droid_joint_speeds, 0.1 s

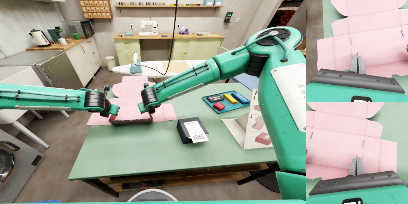R joints 114 12 -120 111 70 -59 84, 571 23 75, 50 8 -86, 36 -92 13, 2. L joints 114 51 -124 128 60 -63 70, 554 227 76, 52 -1 -86, -23 -96 -13, 2. Torso joints 524. Base. Head -1 41. Camera 139 1 523, 75 -1 -66, -1 -100 0

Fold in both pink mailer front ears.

[0.10, -0.19, -0.09, 0.00, 0.21, 0.38, -1.78, 1.00, -0.07, -0.09, 0.06, 0.07, 0.16, 0.17, -1.82, 1.00, -0.002, 0.000, 0.000, 0.00, 0.00, 0.00]
